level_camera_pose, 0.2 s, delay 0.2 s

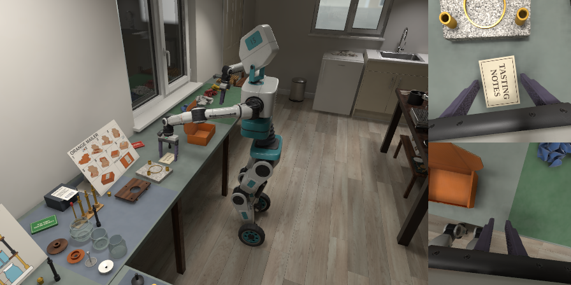R 68 852 2065, -13 99 4, 27 0 96, 28. L -297 1050 1571, -5 99 -13, -92 0 39, 103. Base. Camera 1064, 1 51 86, 100 -1 0
R517713766487599504527500596028 L426763643495599487408500539103 B500500500

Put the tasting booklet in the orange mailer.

L426764643495599487408500539098
